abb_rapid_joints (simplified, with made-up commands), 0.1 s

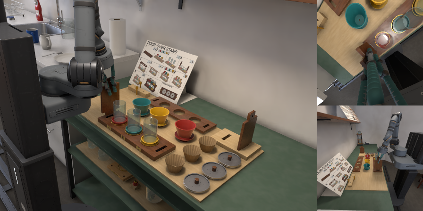R joints 78 -130 11 139 -39 27 74, 318 35 952, 27 1 -96, 1 -100 0, 20. Torso joints 769. Base. Camera -358 -974 1500, 62 63 -46, 73 -68 5
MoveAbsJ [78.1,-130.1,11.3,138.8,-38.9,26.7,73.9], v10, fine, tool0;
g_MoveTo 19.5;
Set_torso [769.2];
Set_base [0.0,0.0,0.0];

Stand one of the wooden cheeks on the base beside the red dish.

MoveAbsJ [78.3,-130.2,11.6,138.8,-39.2,26.4,74.3], v20, fine, tool0;
g_MoveTo 0.0;
Set_base [0.0,0.1,0.0];
